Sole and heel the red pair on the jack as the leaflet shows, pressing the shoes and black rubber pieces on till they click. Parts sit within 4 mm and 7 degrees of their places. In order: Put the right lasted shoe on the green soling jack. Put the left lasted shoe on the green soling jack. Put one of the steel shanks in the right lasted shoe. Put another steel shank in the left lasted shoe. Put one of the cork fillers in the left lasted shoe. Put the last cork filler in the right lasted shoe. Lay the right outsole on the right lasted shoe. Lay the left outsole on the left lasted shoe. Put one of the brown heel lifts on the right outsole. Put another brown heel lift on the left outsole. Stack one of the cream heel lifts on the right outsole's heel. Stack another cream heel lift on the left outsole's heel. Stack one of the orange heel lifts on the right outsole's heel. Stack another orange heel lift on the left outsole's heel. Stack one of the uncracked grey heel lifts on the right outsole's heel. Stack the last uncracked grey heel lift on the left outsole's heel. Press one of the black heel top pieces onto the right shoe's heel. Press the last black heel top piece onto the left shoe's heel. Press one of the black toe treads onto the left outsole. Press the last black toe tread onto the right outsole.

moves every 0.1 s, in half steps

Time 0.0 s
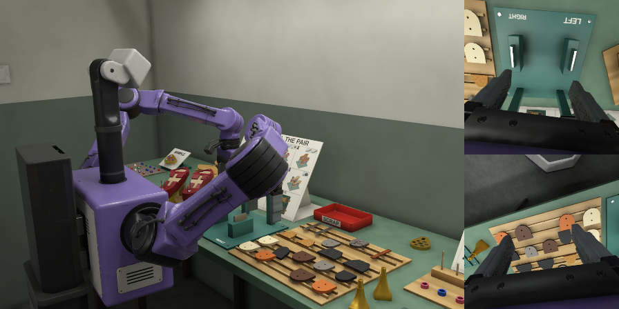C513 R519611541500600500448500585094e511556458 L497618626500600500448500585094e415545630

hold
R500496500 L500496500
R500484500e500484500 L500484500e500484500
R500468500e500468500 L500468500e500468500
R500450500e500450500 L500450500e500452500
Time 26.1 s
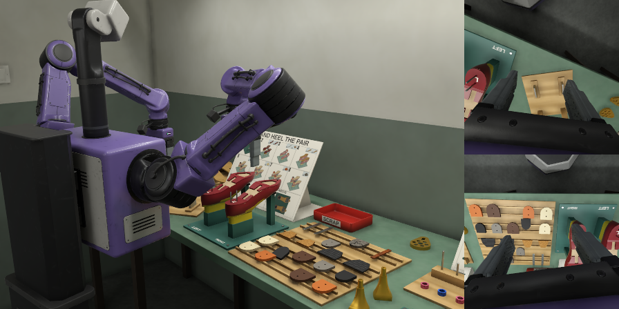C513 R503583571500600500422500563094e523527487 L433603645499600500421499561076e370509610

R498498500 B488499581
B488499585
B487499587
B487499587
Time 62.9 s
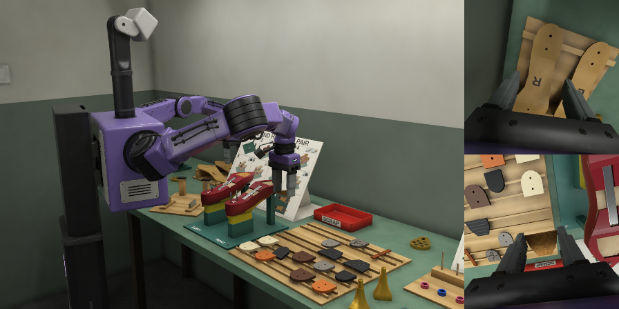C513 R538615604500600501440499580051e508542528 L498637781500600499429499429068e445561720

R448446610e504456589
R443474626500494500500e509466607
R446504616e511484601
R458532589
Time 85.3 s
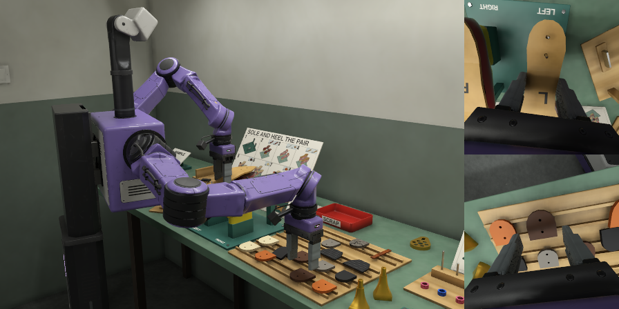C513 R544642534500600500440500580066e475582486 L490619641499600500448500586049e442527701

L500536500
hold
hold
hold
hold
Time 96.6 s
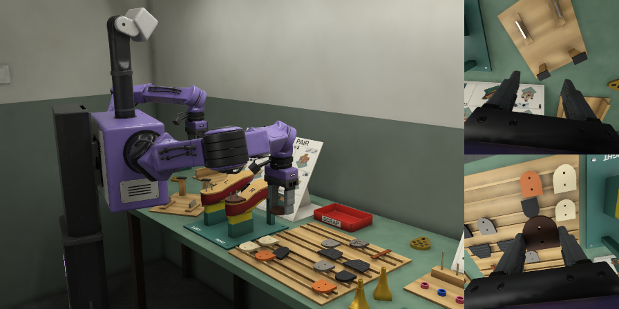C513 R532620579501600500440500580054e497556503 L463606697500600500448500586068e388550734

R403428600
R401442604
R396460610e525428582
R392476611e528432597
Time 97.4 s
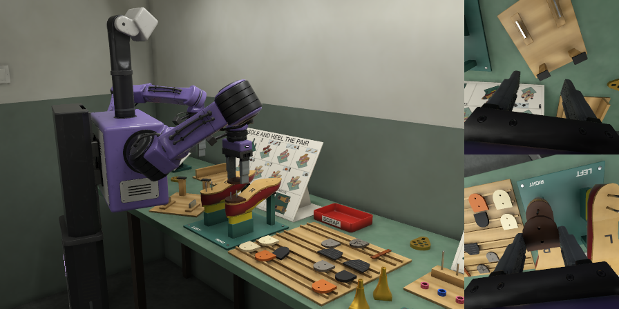C513 R501608612500600500439500579054e504534531 L464606697500600500448500586068e388550734

R390500617e500456639
R392504613e492464640
R410520595502498500500e492480622
R432536568
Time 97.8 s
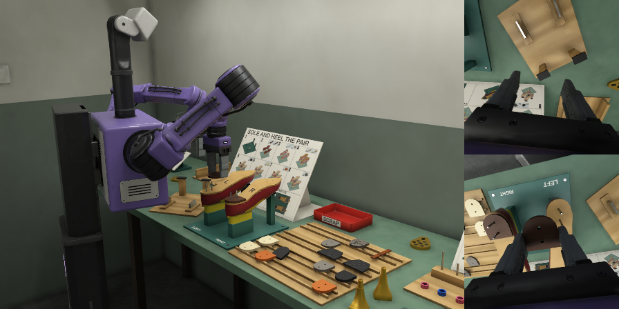C513 R484608629500600500439501579054e503528552 L463606697500600500448500586068e388550734

R460534541
R480524520
hold
hold
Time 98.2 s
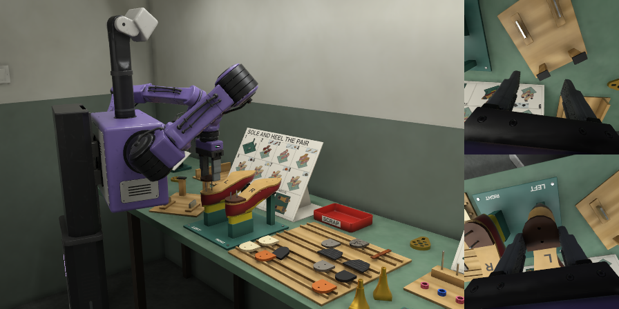C513 R480613634500600500438500579054e503528559 L464606697500600500448500586068e388550734

hold
hold
R500504500
R500508500500500502500
R500512500
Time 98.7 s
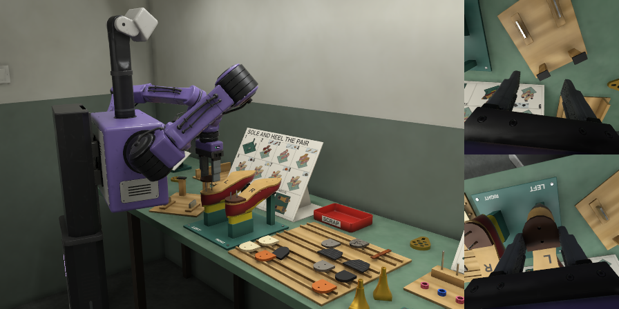C513 R479613634500600500438500579054e503528560 L463606697500600500448500586068e388550734

R500514500
R500514500
R500514498
R500510498
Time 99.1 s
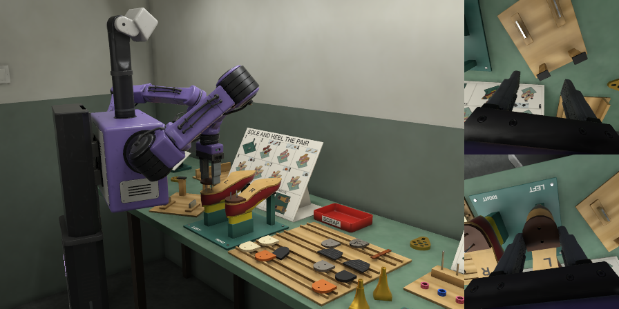C513 R479615635499600500438499579054e504529560 L463606697500600500448500586068e388550734

hold
hold
R500500500
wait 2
R500512500
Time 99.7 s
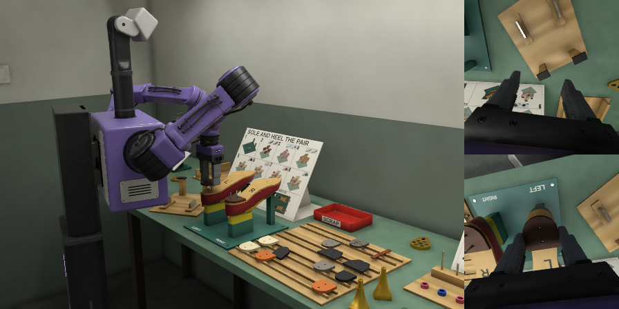C513 R479616634499600500438499579054e504529560 L463606697500600500448500586068e388550734

R500526500
R500538500e511516515
R500540500e513518515
R500530500
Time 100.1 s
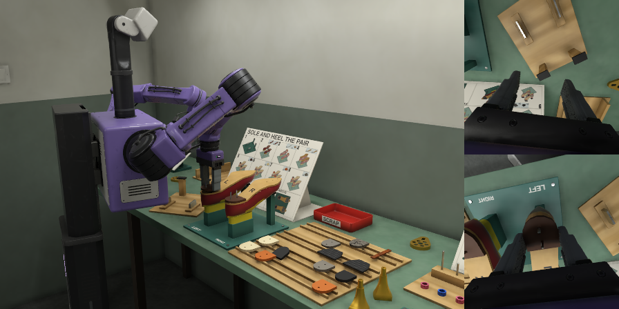C513 R479622635499600500438499579054e505531562 L463606697500600500448500586068e388550734

R500516500500500500510
hold
R500496500
R500474500
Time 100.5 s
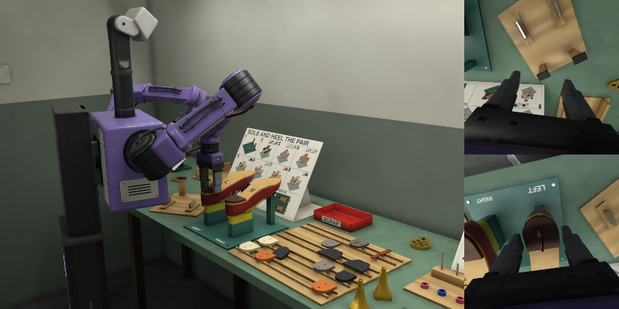C513 R479623635499600500438499579064e506532563 L463606697500600500448500586068e388550734

R502448496
R517424483e488478451
R537414465e490482425
R563432439e500498402
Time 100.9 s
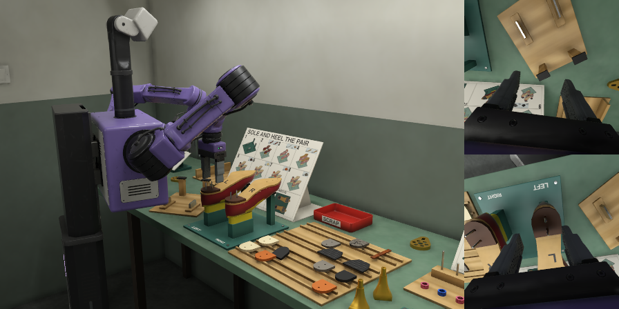C513 R483612632499600500438499579064e504529557 L463606697500600500448500586068e388550734

R583460419e504512388
R596484406498502500500e506528380
R603496400e504538380
R605500399e498544383
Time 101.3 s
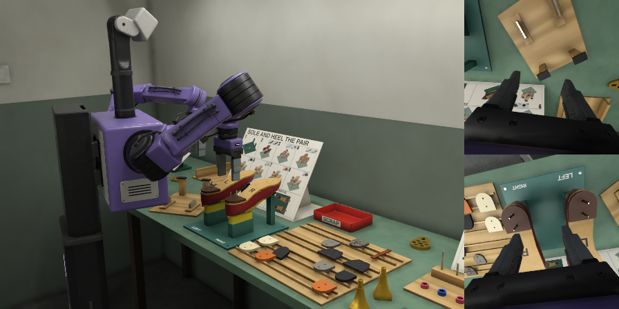C513 R497608618499600501439499579064e505532539 L464606697500600500448500586068e388550734

R607502399498502500500e491546389
R607502399e487550396
R605506401e484552406
R601522404498502498500e485556416
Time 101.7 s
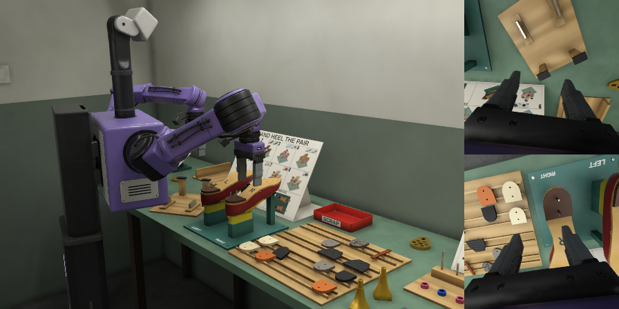C513 R514608603499600501439499579064e503540522 L463606697500600500448500586068e388550734

R592546412
R572580430
R548610452498502500500
R528632472e519556494
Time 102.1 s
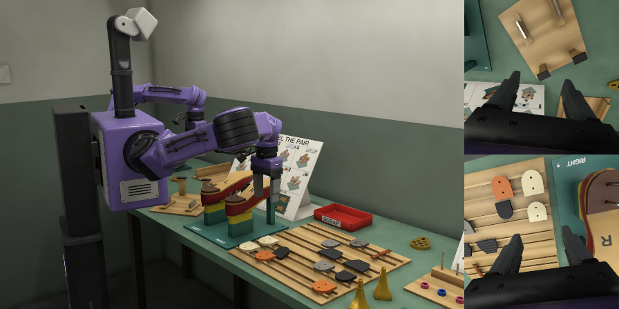C513 R525620592499600500440499580064e503548513 L463606697500600500448500586068e388550734

R513640487e524554504
R506626495
R500606496
R500570498
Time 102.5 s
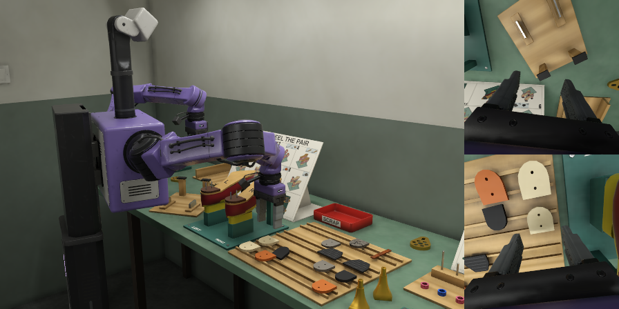C513 R526639591499600500440500580064e506556514 L464606697500600500448500586068e388550734

hold
hold
hold
hold
R498520498
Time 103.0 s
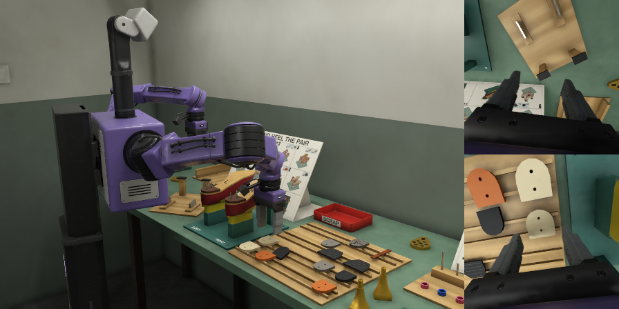C513 R526642591499600500440500580064e507557515 L463606697500600500448500586068e388550734

R496538496502500498500
R496550496
R496550496
R498536498
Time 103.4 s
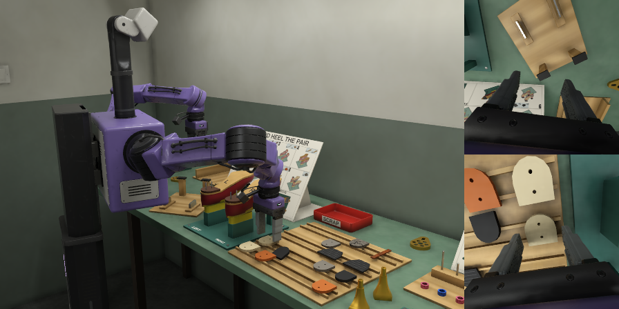C513 R525649590500600500440500580064e508559516 L463606697500600500448500586068e388550734

hold
hold
hold
hold
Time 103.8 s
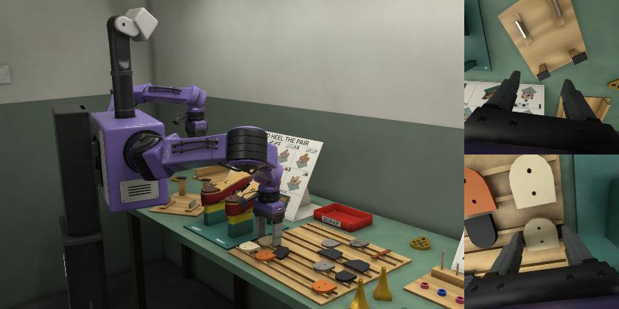C513 R525651590500600501440500580064e508560516 L463606697500600500448500586068e388550734

R500500500500500500484
hold
hold
hold
R500486500500500500496e497502494
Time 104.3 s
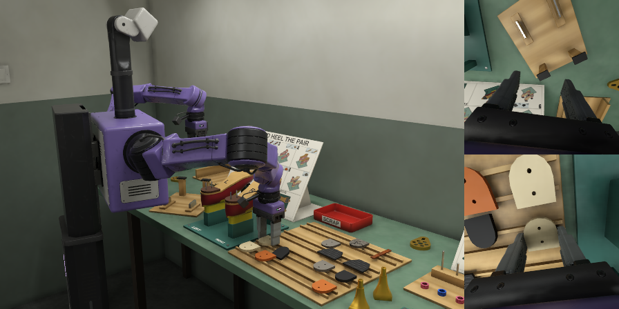C513 R525651590500600501440500580051e508560516 L463606697500600500448500586068e388550734

R500460500e491492487
R500426500e484480481
R500392500e478466480
R498370500e474458480
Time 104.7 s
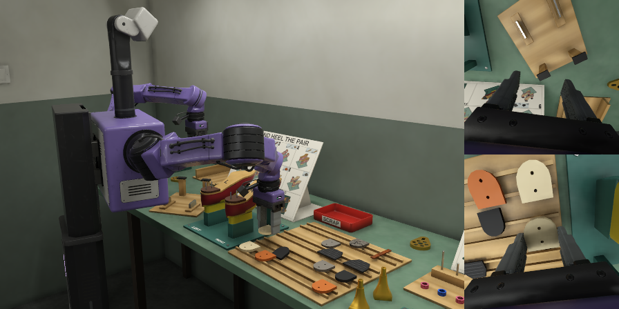C513 R525640590500600501440499580051e506558514 L464606697500600500448500586068e388550734

R496358504e473454484
R487356507e475450490
R477358516e478446500
R455378530498498502500
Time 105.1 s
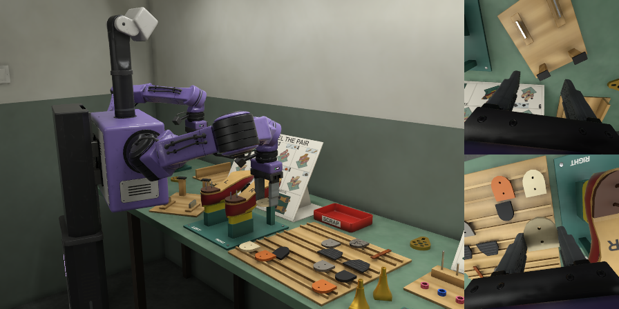C513 R524618592500600501440499580051e502550511 L464606697500600500448500586068e388550734

R427408550498496502500
R404444566
R389472577500496500500e510444565
R396498571500496500500e514458567
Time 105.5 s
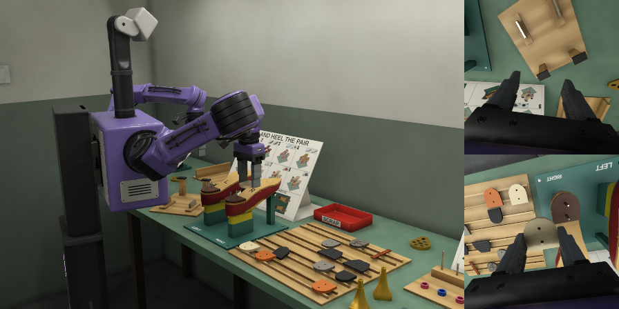C513 R509608602501600500439500579051e502540518 L463606697500600500448500586068e388550734

R417524557502496500500
R445536537
hold
hold
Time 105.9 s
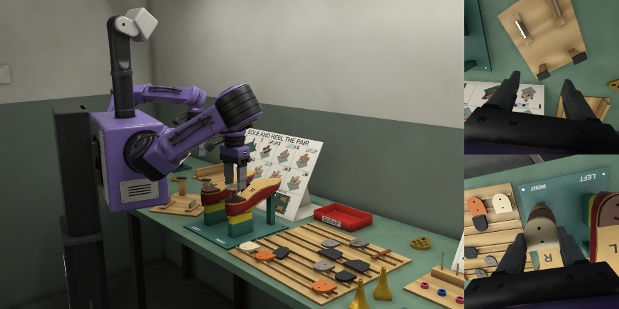C513 R501612608500600500438500578051e504537526 L464606697500600500448500586068e388550734

hold
R498502500
hold
hold
R500506500
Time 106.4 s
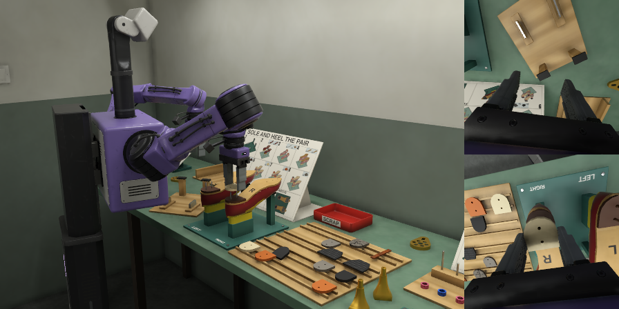C513 R500613608500600501438500578051e504538526 L463606697500600500448500586068e388550734

R502510500498500502500
R502514500
R502516500
R500516500
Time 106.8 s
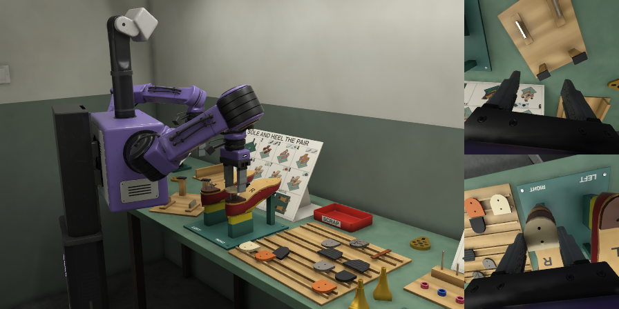C513 R501615608499600500438500578051e505538527 L463606697500600500448500586068e388550734

R500514500
R500510500
hold
hold
hold
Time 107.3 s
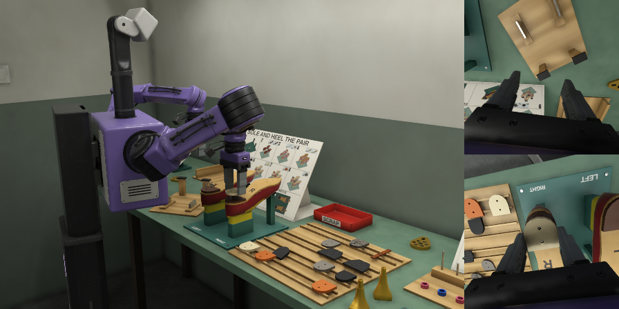C513 R500616608499600500438500578051e505538527 L463606697500600500448500586068e388550734

R500518500
R500534500
R500536500
R500524500500500500511
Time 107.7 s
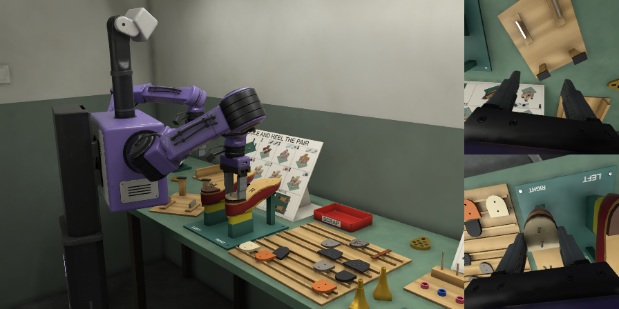C513 R500621608499600500438500578051e506540528 L463606697500600500448500586068e388550734

hold
hold
hold
R500494500
R500474500e495496492
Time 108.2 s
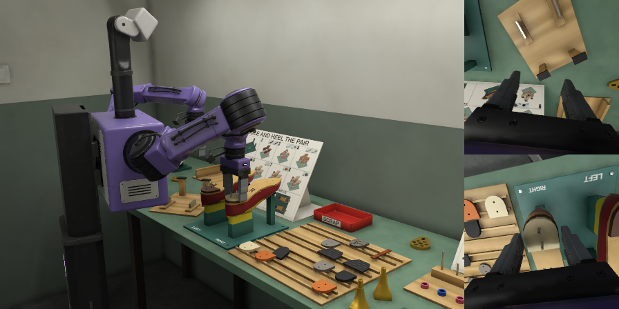C513 R500621608499600500438500578062e507540529 L463606697500600500448500586068e388550734

R503448494e486488481
R509430471e474492452
R519426439500502500500e461502420
R528444406e451528391
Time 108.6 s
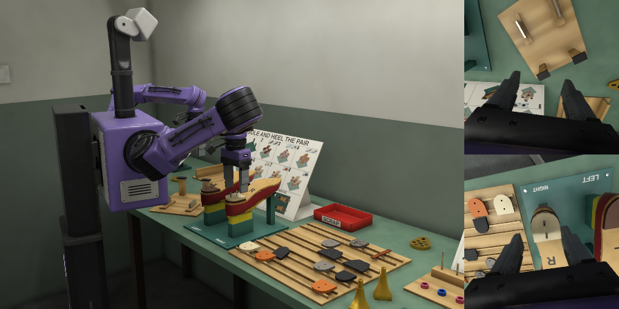C513 R502612605500600500438500578062e503539523 L463606698500600500448500586068e388550734

R536472383500504500500e446558377
R539508377500504500500
R538542383
R528580412
